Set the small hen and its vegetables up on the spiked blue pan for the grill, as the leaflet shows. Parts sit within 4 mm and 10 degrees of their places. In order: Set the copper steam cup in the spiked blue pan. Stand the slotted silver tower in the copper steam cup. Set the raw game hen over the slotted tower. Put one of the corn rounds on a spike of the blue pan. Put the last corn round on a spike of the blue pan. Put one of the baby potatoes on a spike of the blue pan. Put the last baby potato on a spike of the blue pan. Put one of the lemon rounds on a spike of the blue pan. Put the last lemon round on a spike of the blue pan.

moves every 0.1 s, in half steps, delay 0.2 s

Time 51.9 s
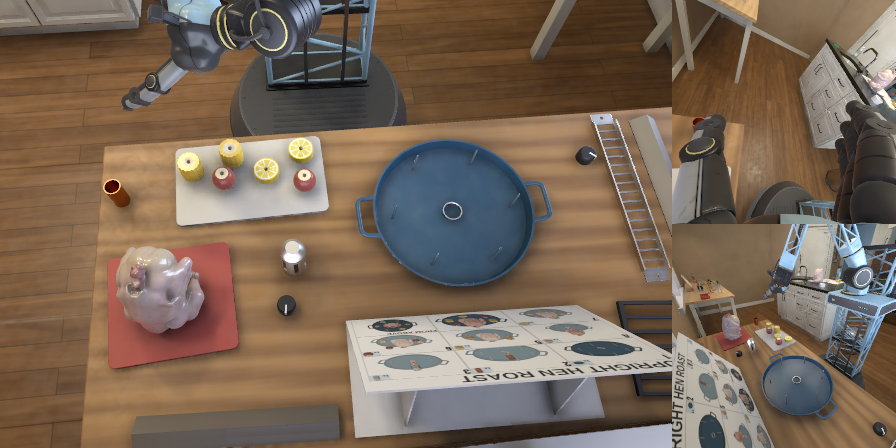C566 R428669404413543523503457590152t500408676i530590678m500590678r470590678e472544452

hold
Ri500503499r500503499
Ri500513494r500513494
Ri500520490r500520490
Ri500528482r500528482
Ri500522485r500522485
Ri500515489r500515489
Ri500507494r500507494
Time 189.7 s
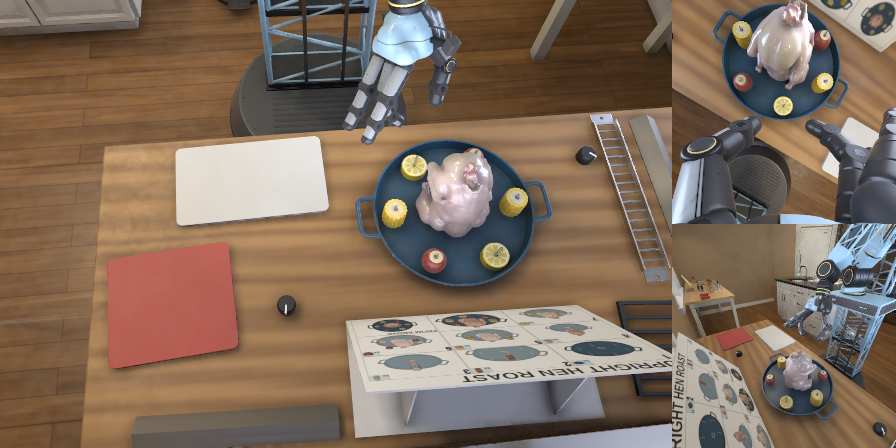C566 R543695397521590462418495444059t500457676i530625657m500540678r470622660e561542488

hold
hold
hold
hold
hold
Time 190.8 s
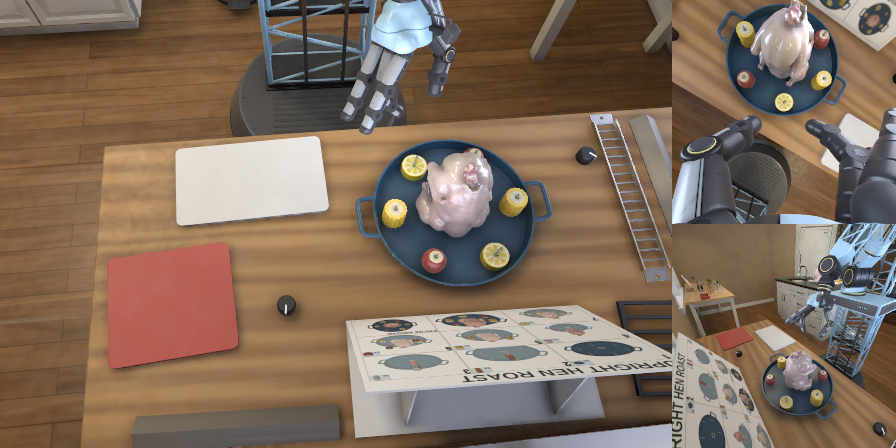C566 R542693399520590462418495443059t500457676i530625657m500540678r470622660e557540491

done
